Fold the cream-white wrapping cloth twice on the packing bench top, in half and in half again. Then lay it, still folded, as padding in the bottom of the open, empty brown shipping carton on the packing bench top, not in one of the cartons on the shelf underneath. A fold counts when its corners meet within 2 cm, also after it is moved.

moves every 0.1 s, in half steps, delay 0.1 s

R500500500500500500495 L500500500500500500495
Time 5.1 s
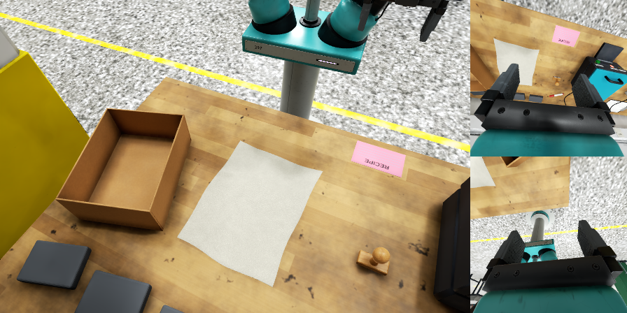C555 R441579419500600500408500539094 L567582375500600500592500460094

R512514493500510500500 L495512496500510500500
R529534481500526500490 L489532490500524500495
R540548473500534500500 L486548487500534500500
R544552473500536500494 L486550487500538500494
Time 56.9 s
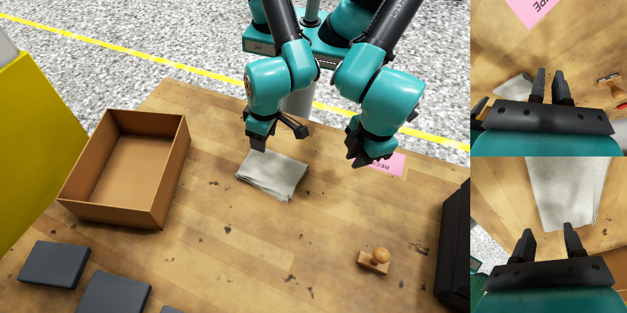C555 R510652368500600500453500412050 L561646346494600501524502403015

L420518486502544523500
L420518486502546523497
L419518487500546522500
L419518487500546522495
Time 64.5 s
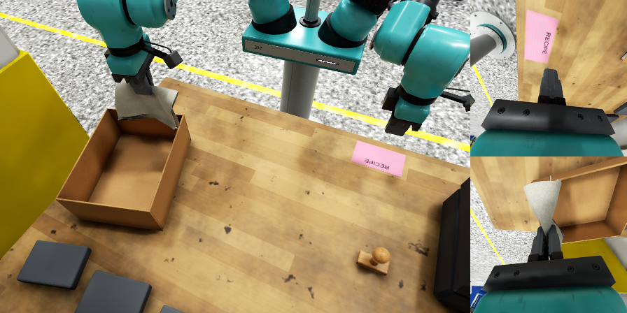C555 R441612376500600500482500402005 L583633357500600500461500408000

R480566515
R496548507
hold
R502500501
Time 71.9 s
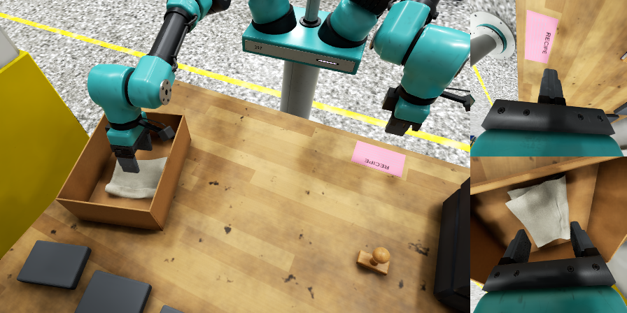C555 R433646352496597478485477404070 L583633357500600500461500408000

R508496524508544493500
R512494530510550494500
R512492530510550494497
R512492530511552492500
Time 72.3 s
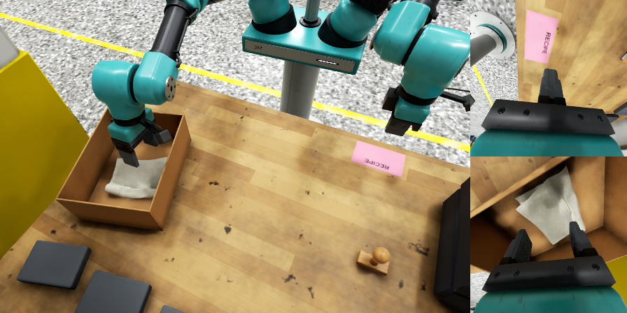C555 R435646357495599485456484412064 L583633357500600500461500408000

R512494530511552492500
R513494529511552492500
R513492529511550492496
R515494529511552492500
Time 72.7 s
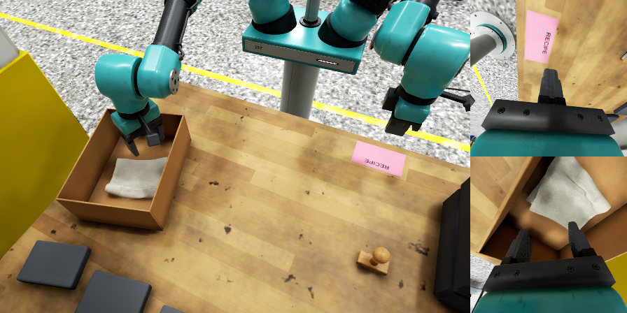C555 R437644364497600494425494435061 L583633357500600500461500408000

R513492529510548494500
R507496517506530496500
hold
hold
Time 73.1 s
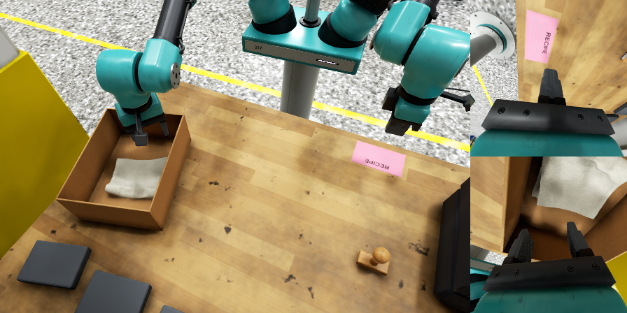C555 R439643368500600500409500458060 L583633357500600500461500408000

hold
R500508491500528500496
R503514481500558500493
R502520477500568500500
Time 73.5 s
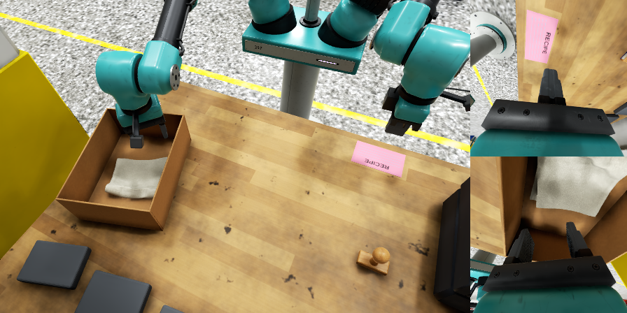C555 R439644367500600500404500472054 L583633357500600500461500408000

R500516478500568500496
R500518478500570500500
R502518479500568500497
R503516481500562500500
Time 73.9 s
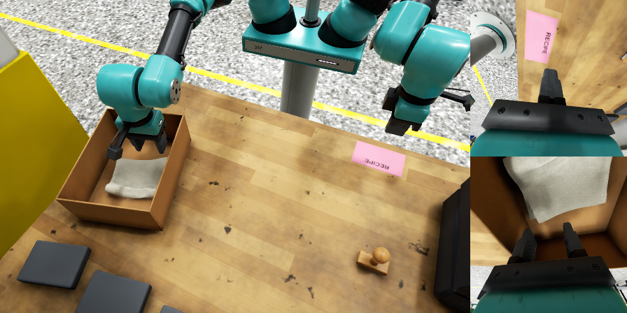C555 R440648362500600500403500523046 L583633357500600500461500408000

R500514482500556500500
R501510485499544502500
R502508492500522500500
R501500498500506500500
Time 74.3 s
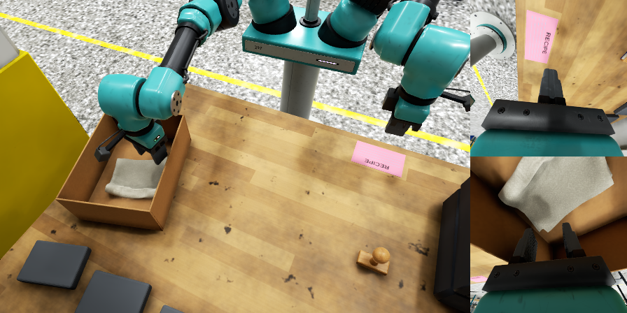C555 R440650359500600500418500557046 L583633357500600500461500408000

hold
hold
R503502508501508498495
R506502519503518499490
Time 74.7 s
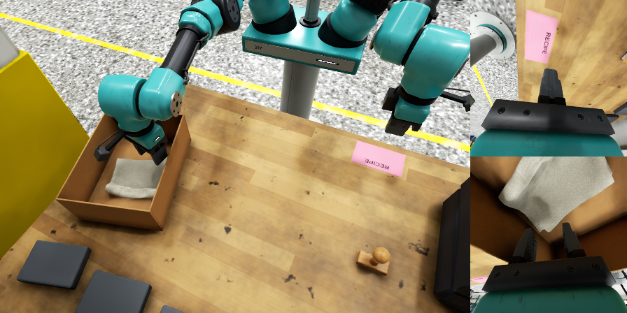C555 R440651359500600500419500558046 L583633357500600500461500408000

R507500526504522497500
R509502527504520497500
R506500521501514498500
R503500508501506498500
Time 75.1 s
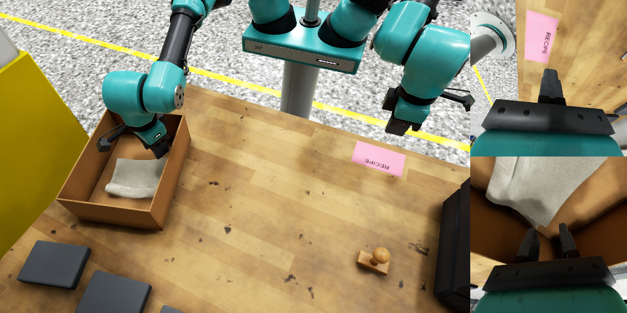C555 R442651364502600502428500570036 L583633357500600500461500408000

hold
hold
R497498496498466504494
R495500491496432505489
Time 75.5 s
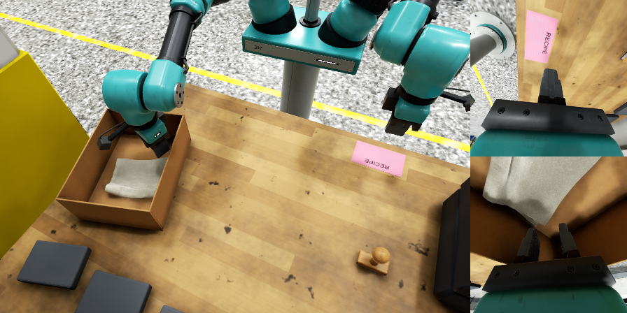C555 R442651365502600503427500569036 L583633357500600500461500408000

R494500490496418505500
R493502492497418505494
R494500490497418505500
R495500488496418505495
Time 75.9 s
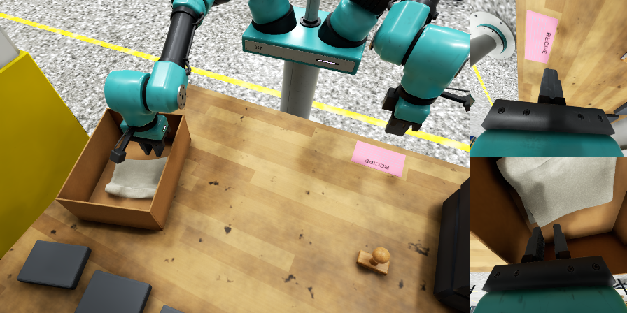C555 R440651363497600500401498515019 L583633357500600500461500408000

R494500490496418505500
R494500490496418505495
R494502490496418505500
R495502491496418505500
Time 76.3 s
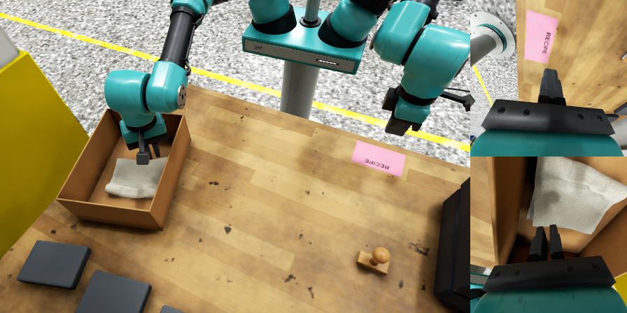C555 R439651360496600494411494455009 L583633357500600500461500408000

R495502491497420505500
R495504491497418505491
R495512488495422506500
R493522483493428505500
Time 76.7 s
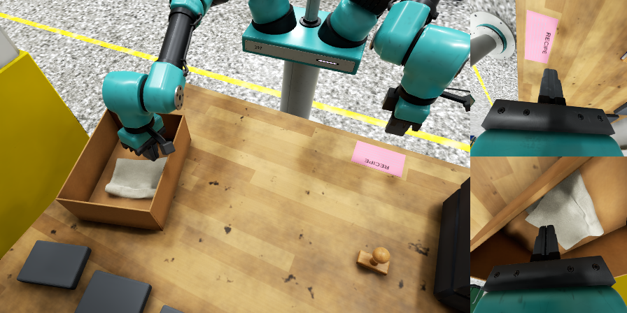C555 R438652358497599489453489412000 L583633357500600500461500408000

R493538483492444507500
R494550486492462507500
R495544491496480505500
R500536496
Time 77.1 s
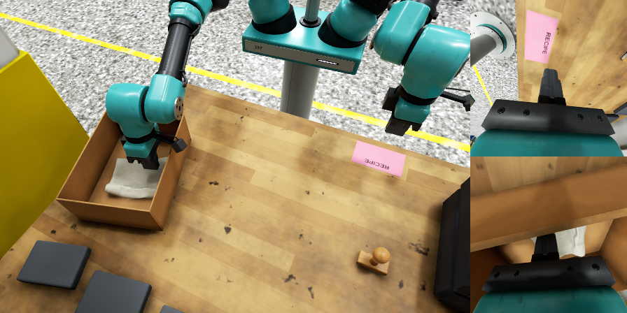C555 R437661355497599483488483402000 L583633357500600500461500408000

R501520498
R500508500
hold
hold
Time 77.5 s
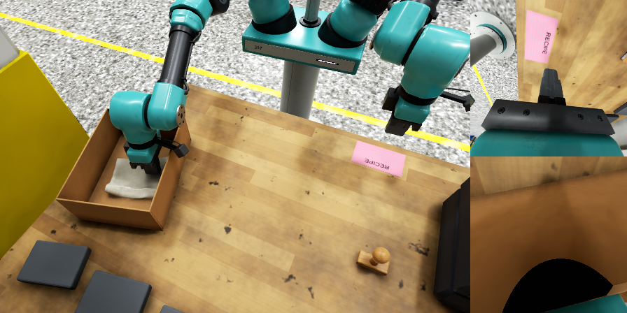C555 R437664355497598483489483402000 L583633357500600500461500408000

hold
R500502500
R501504498498500499500
R500502496496502500500
R501500494496506500500
R504500491496508498500
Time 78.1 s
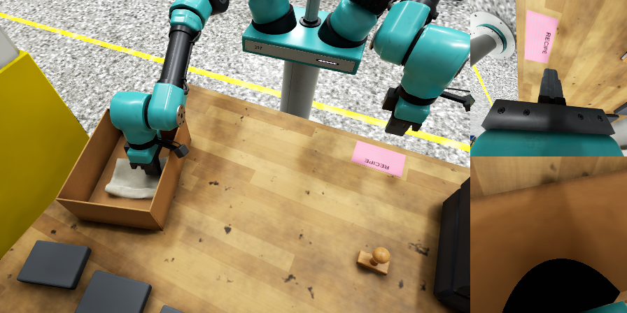C555 R437665354497598481489481402000 L583633357500600500461500408000

R504502491496506498500
R502500492496506500500
R501500494496506500500
R503500495498504499500
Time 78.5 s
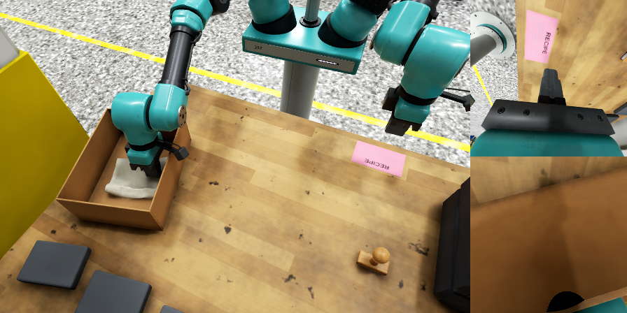C555 R437665353497598479484478404000 L583633357500600500461500408000

R501500498
hold
hold
hold
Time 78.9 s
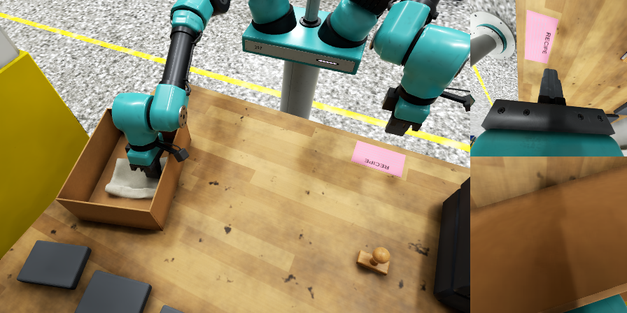C555 R437665352497598478482478404000 L583633357500600500461500408000

R496500503501496503500
R496500505501490503500
R496502505502490501500
R497506501
